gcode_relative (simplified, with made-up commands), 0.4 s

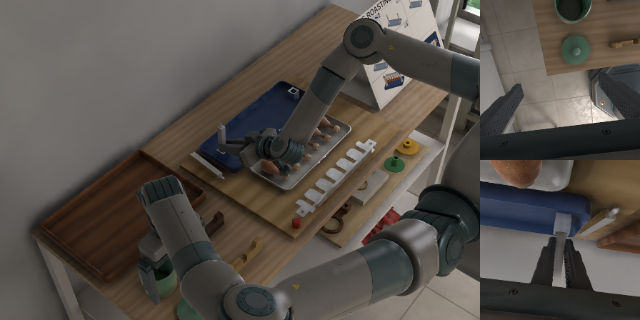R 784 43 74, 87 0 -50, -1 100 0, 15. L 479 523 242, 0 0 -100, 0 -100 0, 128. Base. Camera -166 1007 1415, 47 -51 -72, -75 -66 -3

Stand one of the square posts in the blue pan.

T1 G91 G1 X0.0 Y0.1 Z0.8 A0.0 B0.0 C0.0 S28.0
